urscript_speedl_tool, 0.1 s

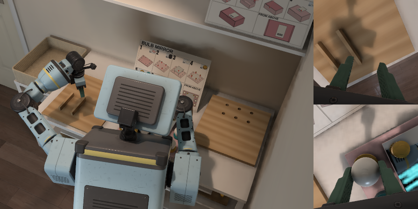R -60 1404 1309, 18 96 20, 75 -1 -66, 44. L -359 1297 1275, 0 100 1, 35 1 -94, 43. Base. Camera 1470, 2 74 68, 100 -2 0

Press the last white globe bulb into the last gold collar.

speedl(in_tool([-0.008, 0.000, 0.035, 0.00, 0.00, 0.00]), a=5) # right
rq_move(177) # right
speedl(in_tool([0.000, 0.000, 0.000, 0.00, 0.00, 0.00]), a=5) # left
rq_move(156) # left
set_base([0.000, 0.000, 0.00])
